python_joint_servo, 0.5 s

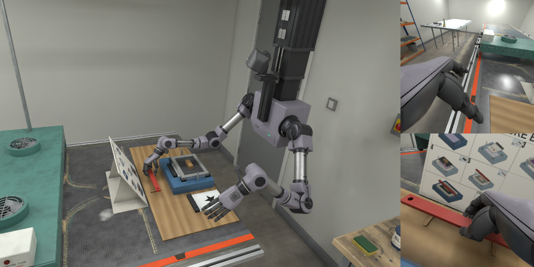R joints 36 7 61 27 -60 -1, 676 -267 66, 0 34 -94, 100 0 0, 22, tips 15 28 124, 22 65 125, 5 65 126, -11 40 58, -27 36 54. L joints 16 38 120 38 -78 64, 558 351 308, 30 -54 -79, -87 -50 1, 96, tips 15 12 123, 26 -105 124, 5 -106 125, -16 -106 122, -40 -102 103. Torso joints 549. Base. Camera 1022 1154 1095, -38 -81 -44, -92 39 7
right.servo_j([0.621, 0.127, 1.059, 0.467, -1.047, -0.021])
right.gripper.move(0.022)
right.move_thumb(0.015, 0.028, 0.124)
right.move_index(0.022, 0.065, 0.125)
right.move_middle(0.005, 0.065, 0.126)
right.move_ring(-0.011, 0.040, 0.058)
right.move_little(-0.027, 0.036, 0.054)
left.servo_j([0.274, 0.665, 2.103, 0.666, -1.369, 1.111])
left.gripper.move(0.096)
left.move_thumb(0.015, 0.012, 0.123)
left.move_index(0.026, -0.105, 0.124)
left.move_middle(0.005, -0.106, 0.125)
left.move_ring(-0.016, -0.106, 0.122)
left.move_little(-0.040, -0.102, 0.103)
torso.move(0.549)
base.move(0.000, 0.000, 0.000)

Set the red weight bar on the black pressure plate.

right.servo_j([0.629, 0.128, 1.056, 0.468, -1.051, -0.021])
right.gripper.move(0.007)
right.move_thumb(0.018, 0.057, 0.113)
right.move_index(0.021, 0.049, 0.120)
right.move_middle(0.005, 0.049, 0.119)
right.move_little(-0.027, 0.037, 0.055)
left.servo_j([0.277, 0.661, 2.101, 0.664, -1.370, 1.108])
